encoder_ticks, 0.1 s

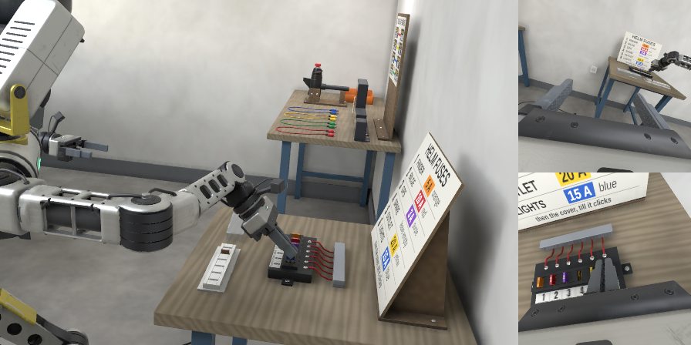R joints 93 39 -92 90 -133 82 82, 624 -252 59, 64 -33 -70, -46 -89 0, 4. L joints -28 17 79 128 118 -81 137, 253 411 104, 89 -45 -7, -44 -89 8, 110. Torso joints 219. Base. Camera 172 -1259 572, 33 90 -30, 95 -32 7
3101,2491,1005,3070,532,2976,2976,4,1731,2237,2944,3508,3394,1131,3602,110,219,0,0,2048

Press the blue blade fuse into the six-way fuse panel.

3092,2491,1002,3069,525,2969,2982,0,1731,2237,2944,3508,3393,1132,3602,110,219,0,0,2048
